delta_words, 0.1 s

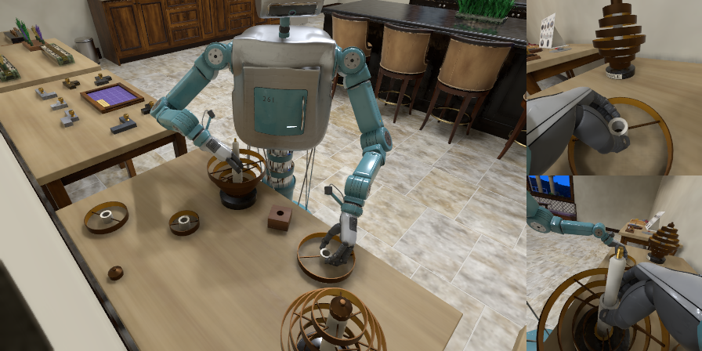R -92 628 879, 43 85 31, 62 -2 -79, 30, tips 16 24 124, 21 70 125, 3 68 125. L 197 753 596, -56 82 -13, -23 0 97, 36, tips 15 -21 124, 21 -71 126, 4 -72 125. Base. Camera 1542, 0 61 79, 100 -1 0

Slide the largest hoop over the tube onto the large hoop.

R left 11 up 21 near 8 tipaway 0 open 3t500499500i500501500m500503500 L right 0 tipaway 0 close 9t500496500i500506500m500505500 B500500500
